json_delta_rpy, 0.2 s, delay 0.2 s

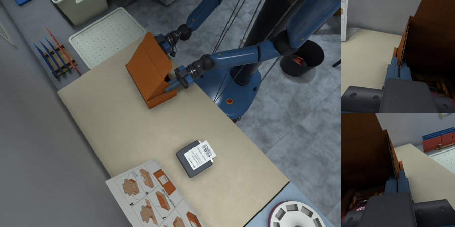R 567 -143 863, 99 -3 -14, -3 -100 -3, 6. L 567 76 863, 99 3 -14, 4 -100 3, 6. Base. Camera 703 442 1617, -12 -31 -94, -87 48 -5

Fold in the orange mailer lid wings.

{"right": {"rotation": {"roll": -0.1, "pitch": -0.2, "yaw": 0.1}, "grip": 0.28}, "left": {"grip": 0.00}}
